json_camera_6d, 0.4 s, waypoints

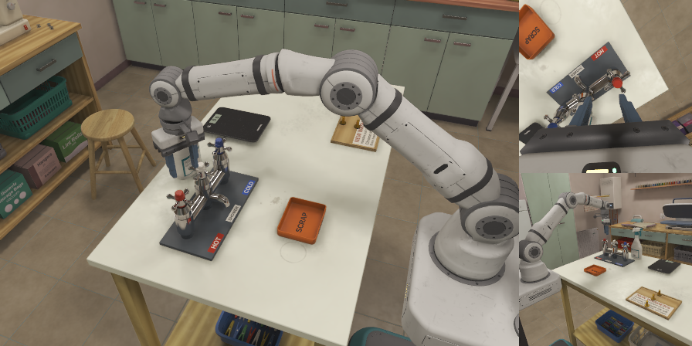R -187 -14 1032, 1 75 66, -79 41 -45, 49. Base. Camera 900, -1 -75 -66
{"arm": {"position": [-0.187, -0.014, 1.032], "rotation": [0.608, 0.522, -0.598, -0.794, 0.408, -0.451], "gripper": 0.049}, "base": [0.000, 0.000, 0.000]}

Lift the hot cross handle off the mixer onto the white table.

{"arm": {"position": [-0.202, 0.022, 1.024], "rotation": [0.411, 0.605, -0.682, -0.912, 0.276, -0.304], "gripper": 0.049}, "base": [0.000, 0.000, 0.000]}
